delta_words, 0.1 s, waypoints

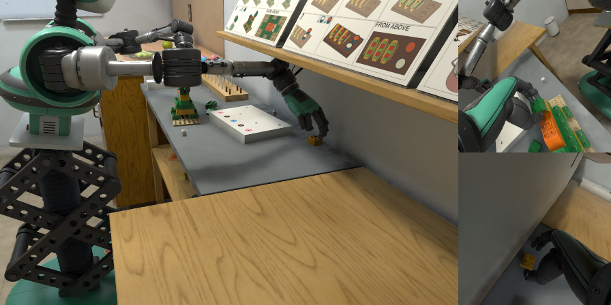R 253 402 1070, 28 95 14, 47 -1 -88, 52, tips 15 13 124, 24 80 126, 6 80 126, -10 40 66, -21 39 60. L -162 325 1297, 0 100 -2, -22 2 98, 25, tips 15 -25 124, 25 -65 125, 6 -65 125, -10 -43 56, -22 -42 51. Base. Camera 1267, -1 40 91, 100 1 0

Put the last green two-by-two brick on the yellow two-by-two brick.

R right 1 away 1 tipaway 0t500499500i500500500r500500499l500500500 L right 1 down 11 away 2 tipleft 1 close 14t505462484i496521492m500519492r500501500l500500500 B500501500
